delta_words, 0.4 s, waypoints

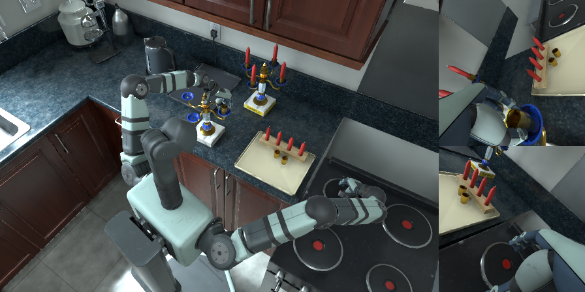R 464 1061 599, -25 97 7, 29 0 96, 74, tips 12 -4 104, 20 83 105, 5 83 105, -8 34 55. L 9 967 983, 0 100 0, -96 0 -29, 13, tips 8 -21 104, 17 -55 106, 5 -37 58, -8 -35 53. Base. Camera 1212, -1 78 62, 100 1 0

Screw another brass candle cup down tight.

R right 0 open 1t500499500i500499500m500500500r500500500 L right 0 close 13t496484499i504515497m500500499r500500500 B500500500
